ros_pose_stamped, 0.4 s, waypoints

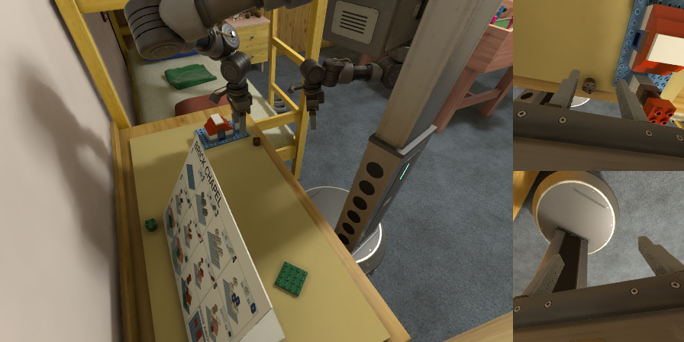R 230 16 21, -11 -14 -98, 67 -74 3, 110. L 293 354 112, 0 0 -100, 95 -30 0, 55. Base. Camera -339 788 665, 54 -43 -72, -64 -77 -1
right_pose: {position: {x: 0.2302, y: 0.0161, z: 0.0208}, orientation: {x: 0.929, y: 0.358, z: -0.079, w: 0.044}}
right_gripper: {position: 0.1100}
left_pose: {position: {x: 0.2929, y: 0.3536, z: 0.1117}, orientation: {x: -0.807, y: -0.590, z: -0.002, w: 0.000}}
left_gripper: {position: 0.0547}
base: {forward: 0.0000, left: 0.0000, turn_left: 0.000}

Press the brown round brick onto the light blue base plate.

right_pose: {position: {x: 0.2305, y: 0.0160, z: 0.0206}, orientation: {x: 0.929, y: 0.358, z: -0.079, w: 0.044}}
left_pose: {position: {x: 0.2667, y: 0.2978, z: 0.0561}, orientation: {x: -0.818, y: -0.575, z: 0.002, w: 0.001}}
left_gripper: {position: 0.0507}
base: {forward: 0.0001, left: 0.0000, turn_left: 0.000}
